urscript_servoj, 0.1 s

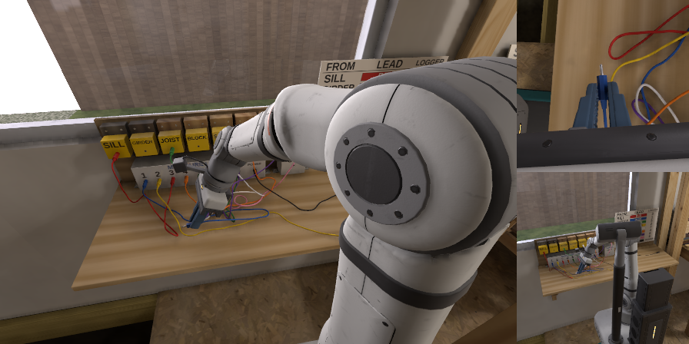R joints -19 2 122 36 56 -100, 403 235 68, -8 49 -87, 99 15 0, 11. Torso joints 268. Base. Head -9 38. Camera 9 137 512, 78 -12 -61, -15 -99 0
servoj([-0.3324, 0.0376, 2.1234, 0.6343, 0.9851, -1.7533])
rq_move(230)
set_torso([0.268])
set_base([0.000, 0.000, 0.0000])
set_head([-0.1520, 0.6598])

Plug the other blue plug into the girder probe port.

servoj([-0.3361, 0.0125, 2.1218, 0.6300, 0.9740, -1.6821])
rq_move(255)
set_base([0.000, 0.000, 0.0001])
